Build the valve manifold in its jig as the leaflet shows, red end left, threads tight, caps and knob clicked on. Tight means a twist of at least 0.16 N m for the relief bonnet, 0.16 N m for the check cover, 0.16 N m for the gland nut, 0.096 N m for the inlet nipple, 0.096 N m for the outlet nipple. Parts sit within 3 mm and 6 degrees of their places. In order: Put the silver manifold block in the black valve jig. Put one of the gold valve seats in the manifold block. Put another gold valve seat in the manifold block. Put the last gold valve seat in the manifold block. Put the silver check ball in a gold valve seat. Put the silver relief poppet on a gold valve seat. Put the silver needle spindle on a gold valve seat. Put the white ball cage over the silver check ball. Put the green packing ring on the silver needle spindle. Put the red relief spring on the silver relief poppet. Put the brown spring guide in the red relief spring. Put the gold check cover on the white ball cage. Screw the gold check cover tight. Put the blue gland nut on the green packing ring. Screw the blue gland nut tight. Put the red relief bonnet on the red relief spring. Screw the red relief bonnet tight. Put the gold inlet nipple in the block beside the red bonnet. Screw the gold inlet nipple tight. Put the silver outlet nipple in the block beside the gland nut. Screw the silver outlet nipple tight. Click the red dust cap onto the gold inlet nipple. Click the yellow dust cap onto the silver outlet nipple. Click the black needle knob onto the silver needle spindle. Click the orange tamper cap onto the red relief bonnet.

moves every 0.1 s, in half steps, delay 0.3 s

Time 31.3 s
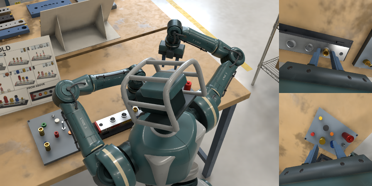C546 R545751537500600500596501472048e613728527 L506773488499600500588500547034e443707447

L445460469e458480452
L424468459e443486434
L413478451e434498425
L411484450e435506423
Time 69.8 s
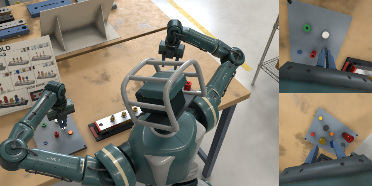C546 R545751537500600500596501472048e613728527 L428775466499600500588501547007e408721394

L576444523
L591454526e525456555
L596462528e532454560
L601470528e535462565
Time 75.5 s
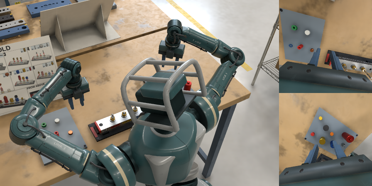C546 R545751537499600500596501472048e613728527 L438761479499600500588501547034e413713408

L445552492
L469546495
L486536498
L496520500
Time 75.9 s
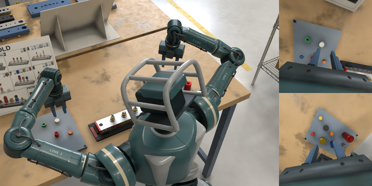C546 R545751537499600500596501472048e613728527 L422771476499600499588501547034e409719402

L498510501
hold
hold
hold
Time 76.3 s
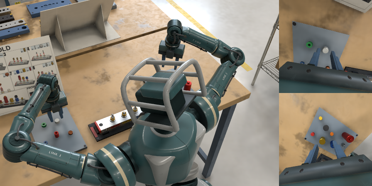C546 R545751537499600500596501472048e613728527 L420777476499600499588501547034e408722402

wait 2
L502504499
L502510499
L502518499
L500522500
L500518500
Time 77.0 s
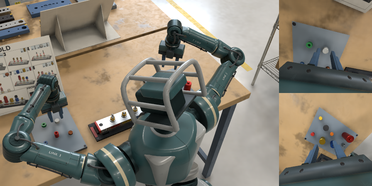C546 R546751537500600500596501472048e613728527 L420777476499600500588501547034e408722402

L500510500
hold
hold
L500500500500500500466
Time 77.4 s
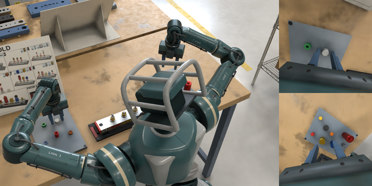C546 R545751537500600500596501472048e613728527 L420781476499600499588501547034e408724402

hold
hold
hold
hold
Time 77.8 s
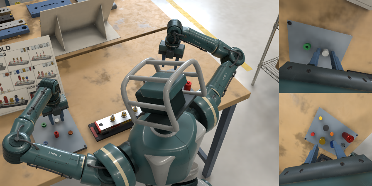C546 R545751537500600500596501472048e613728527 L420781476499600499588501547022e408724402

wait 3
L500494500
L503486501
L512468501e505480502
L526450503e509470505
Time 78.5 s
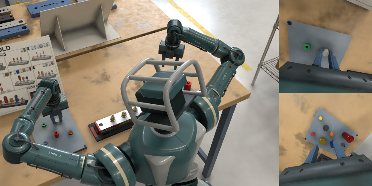C546 R545751537500600500596501472048e613728527 L420781476499600499588501547020e408724402

L549442505
L572444505
L586452507
L593460508
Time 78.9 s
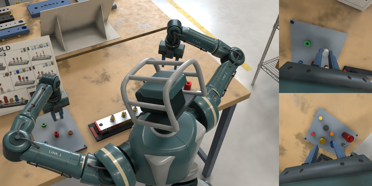C546 R545751537500600500596501472048e613728527 L424773477499600500588501547020e410719403

L597470508e524464535
L599476507
L599482507
L600486508
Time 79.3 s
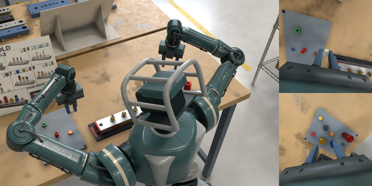C546 R545751537500600500596501472048e613728527 L443763478498600500588502547020e414712410

L600490508
L602496508
L599502507e545476551
L595508507e547478550
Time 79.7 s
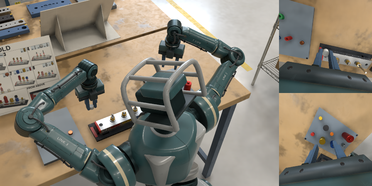C546 R545751537500600500596501472048e613728527 L467759480498600500588502547020e421706420

L581516507e543488546
L567522505e536496540
L544526503
L523526502
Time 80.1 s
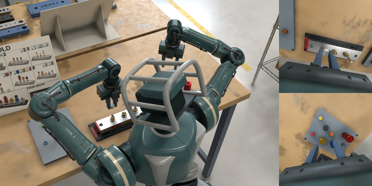C546 R546751537500600500596501472048e613728527 L485761481498600500588502547020e431701431

L507518501
L501508502
hold
L500502500
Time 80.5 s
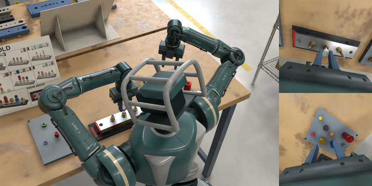C546 R545751537500600501596501472048e613728527 L494766481499600500588501547020e434702436

hold
hold
hold
L500502500
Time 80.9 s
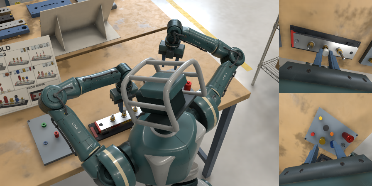C546 R545751537500600500596501472048e613728527 L494767481499600500588501547020e434703436

L500508500
L500516500
L500520500
L500516500
L500508500
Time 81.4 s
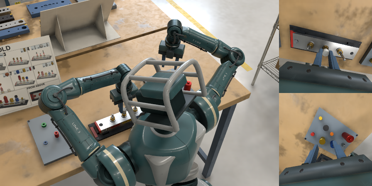C546 R545751537500600500596501472048e613728527 L494768481499600500588501547020e434703436

hold
hold
L500500500500500500514
hold
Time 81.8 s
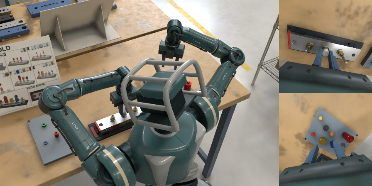C546 R545751537500600500596501472048e613728527 L494771481499600500588501547020e434704437

hold
hold
hold
hold
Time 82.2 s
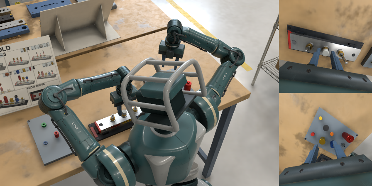C546 R545751537500600500596501472048e613728527 L494771481499600500588501547034e434704437

L500496500
L497486499
L488466499
L474450497
L445450492e472488456
L416462488e457498441
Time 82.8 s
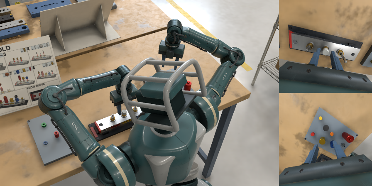C546 R546751537500600500596501472048e613728527 L493767481499600500589501547034e433703436

L400476487e450510435
L395486487e451520437
L394496488e455522440
L394502488
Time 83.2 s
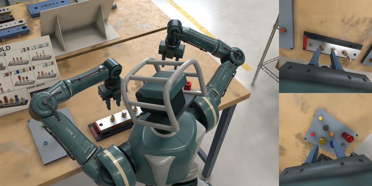C546 R545752537499600500596501472048e613728527 L474758479499600500588501547034e425703424

L394506488
L395510485
L395512487
L395516487e480524454
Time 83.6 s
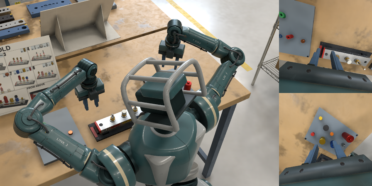C546 R545751537499600500596501472048e613728527 L453758477499600500588501547034e416709411

L395522487e484522459
L398526488
L403532488
L407538488
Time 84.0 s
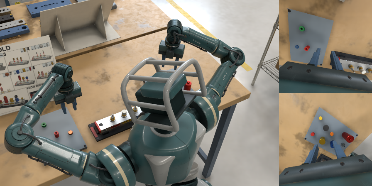C546 R546752537499600500596501472048e613728527 L428763474499600500588501547034e411715401

L423544489
L443546493
L465540497
L482532500
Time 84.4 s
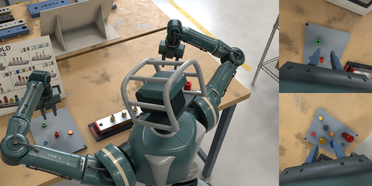C546 R545751537499600500596501472048e613728527 L410771471499600499588501547034e408721396

L493520499
L497510499
hold
hold
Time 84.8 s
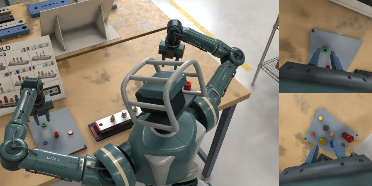C546 R545751537499600500596501472048e613728527 L406777471499600499588501547034e407725396

L503500501
hold
hold
hold
L500504500
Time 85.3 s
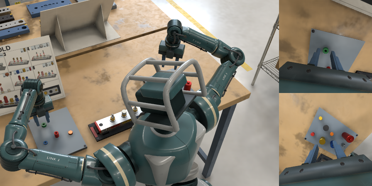C546 R545751537500600500596501472048e613728527 L406777471499600499588501547034e407725395

L500508500e501496497
L500516500
L502518499
L502516499
L500508500
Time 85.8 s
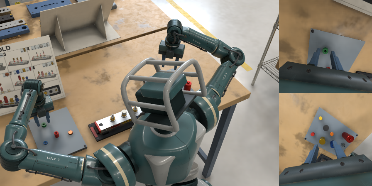C546 R545751537500600500596501472048e613728527 L406778471499600499588501547034e407725395

L498504501
hold
L500500500
L500500500500500500466
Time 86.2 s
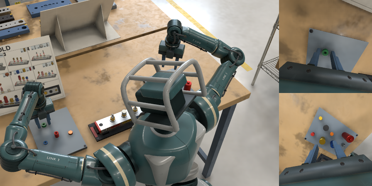C546 R545751537500600500596501472048e613728527 L406781471499600499588501547034e407726395

hold
L500500500
hold
hold
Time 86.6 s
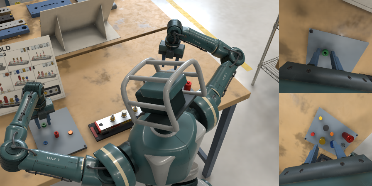C546 R546751537500600500596501472048e613728527 L406781471499600499588501547028e407726395

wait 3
L500494500
L503484501
L512464501
L524446504
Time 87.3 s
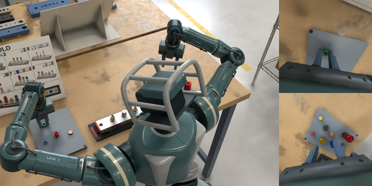C546 R545751537500600500596501472048e613728527 L406781471499600499588501547020e407726395

L549438509
L571436514e513460518
L588444516
L596452517
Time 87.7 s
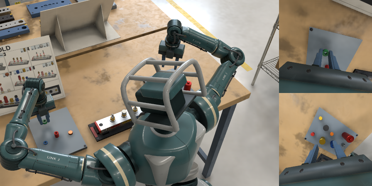C546 R545751537500600500596501472048e613728527 L410773472499600500588501547020e408722397

L597462517
L600468517
L603472518e524466544
L605476519e530464548
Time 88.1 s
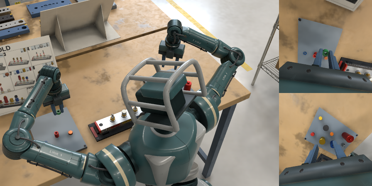C546 R545751537500600500596501472048e613728527 L432760475498600499588502547020e411714403

L605480519e534466550
L603482518
L605486519
L605490519
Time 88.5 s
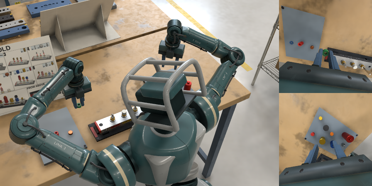C546 R546752537500600500596501472048e613728527 L452755479498600499588502547020e418707414

L605492519
L605494519e557474557
L603500518e562476554
L598506518e563484551
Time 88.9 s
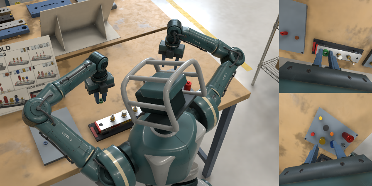C546 R545751537500600501596501472048e613728527 L477753483498600500588502547020e428701427

L588512516
L573516513
L548522507
L525524505
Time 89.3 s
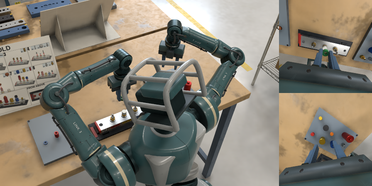C546 R546752537500600500596501472048e613728527 L496753486498600499588502547020e441697438

L509518505
L503510501
hold
hold
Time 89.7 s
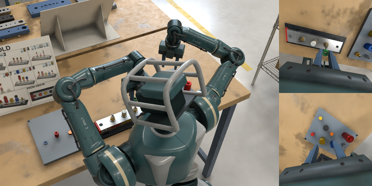C546 R545751537500600500596501472048e613728527 L506758488499600500588501547020e446698443

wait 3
L500502500
L500508500
L500522500
L500532500
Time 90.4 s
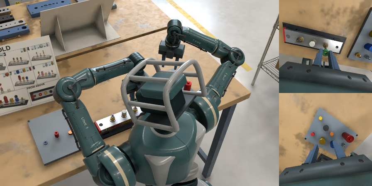C546 R545751537500600500596501472048e613728527 L506759488499600500588501547020e446699443

L500540500
L500542500
L500534500e498506505
L500524500
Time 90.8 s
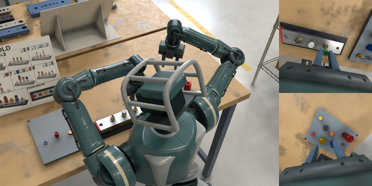C546 R545751537500600500596501472048e613728527 L506764488499600500588501547020e445701444

L500514500
L500508500
hold
hold
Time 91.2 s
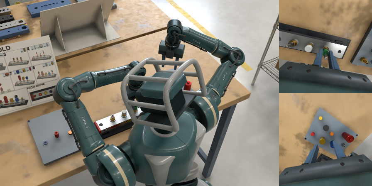C546 R546751537499600500596501472048e613728527 L506770488499600500588501547020e445703445

hold
L498500501500500500515
hold
hold
hold
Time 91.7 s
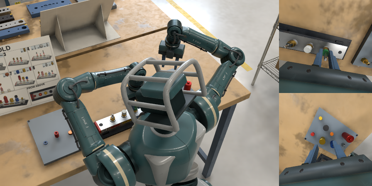C546 R546751537500600500596501472048e613728527 L506771488499600500589501547025e445703446

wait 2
L502494499
L502486499
L500464500
L496444500
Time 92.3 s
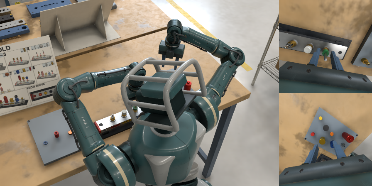C546 R545751537500600500596501472048e613728527 L506771488499600500588501547035e445703445

L475436490
L450440480
L425458470e449488443
L412478466e439498434
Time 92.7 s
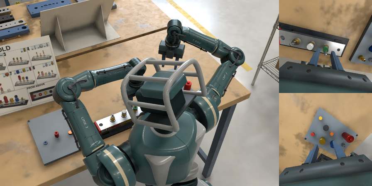C546 R546751537499600500596501472048e613728527 L505762488499600500588501547035e443699442

L405490462e435510432
L404496463e437516431
L404502463e441520431
L405504462
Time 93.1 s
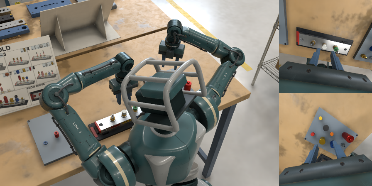C546 R546751537499600500596501472048e613728527 L488754482499600500588501547035e431699428

L406508464
L406510464
L404514465
L405518462e471530427
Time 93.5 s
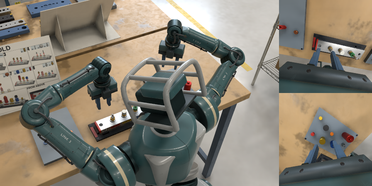C546 R545751537499600500596501472048e613728527 L465754473499600500588501547035e418705413

L406522464
L409524465
L412532466
L418538469
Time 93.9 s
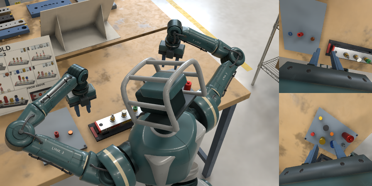C546 R546752537499600500596501472048e613728527 L444758465499600500588501547035e411712397

L434542475
L450546480
L470542488
L487532495e499506489
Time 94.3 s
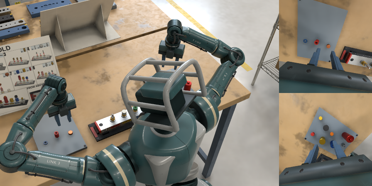C546 R545751537499600500596501472048e613728527 L428765459499600500588501547035e408721386

L496518500
L500508500
L500504500
hold
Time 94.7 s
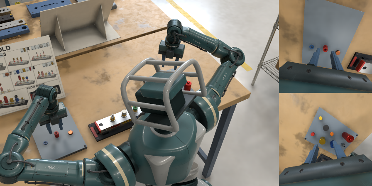C546 R545751537499600500596501472048e613728527 L423773457499600499588501547035e408723383

hold
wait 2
L500506500
L502514499
L502526499
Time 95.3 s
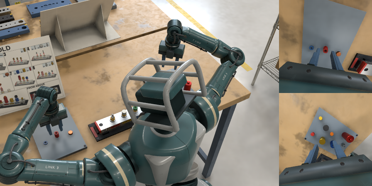C546 R545751537500600500596501472048e613728527 L423773457499600499588501547035e408724383

L500532500
L500524500
L500512500
L500504500
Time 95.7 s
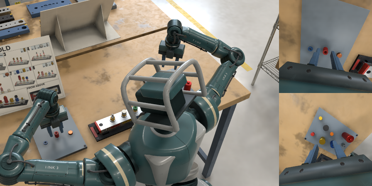C546 R545751537500600500596501472048e613728527 L423778457499600499588501547035e407725383

hold
hold
L500500500500502500465
hold
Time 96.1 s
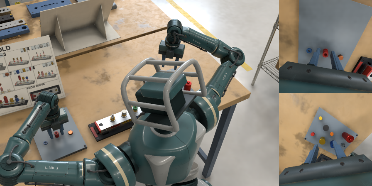C546 R545751537500600500596501472048e613728527 L423780456499600499588501547035e407726383

hold
hold
hold
hold
hold
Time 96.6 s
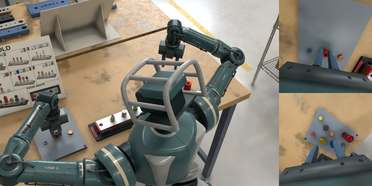C546 R545751537500600500596501472048e613728527 L423780456499600499589501546017e407726383

hold
L500494500
L501486502
L508466503
L519446506
L539434512
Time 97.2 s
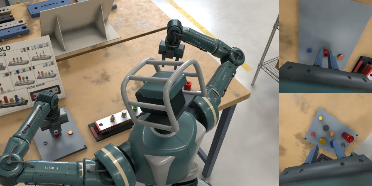C546 R545751537500600500596501472048e613728527 L423778457499600499589501546017e407726383

L561432519
L577440524e513452545
L585448527
L589458527
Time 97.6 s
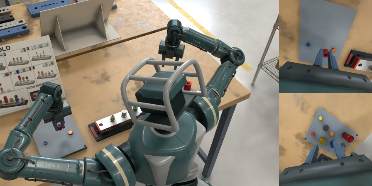C546 R545751537500600501596501472048e613728527 L431766459498600500589502546017e408720388

L593468530
L596476531
L596482531e535460565
L596490531e539462565
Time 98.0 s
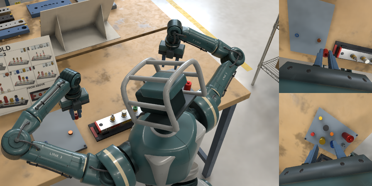C546 R545751537500600501596501472048e613728527 L450756465498600499589502546017e413710400

L593498530e541470565
L581508525
L566516521
L543522514
